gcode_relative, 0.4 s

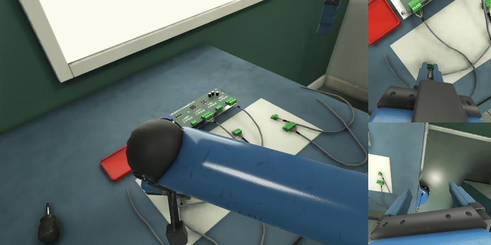R 645 -104 175, 1 0 -100, 52 -86 0, 94. L 473 440 29, 29 -19 -94, -55 -84 0, 15. Camera 206 530 459, 69 -29 -67, -46 -88 -9

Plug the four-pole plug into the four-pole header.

T2 G91 G1 X7.8 Y-10.5 Z35.9 A0.0 B0.2 C4.3 S0.2
